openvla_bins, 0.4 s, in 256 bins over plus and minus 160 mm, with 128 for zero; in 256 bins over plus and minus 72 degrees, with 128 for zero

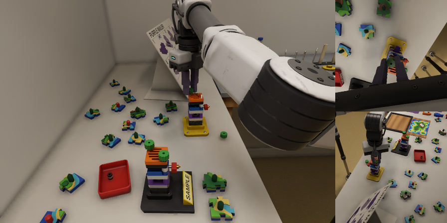R 67 -67 608, 5 85 52, 84 -32 45, 18. Base. Camera 386, -5 -86 -51

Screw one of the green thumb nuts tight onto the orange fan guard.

128 127 128 132 206 175 0 128 128 128
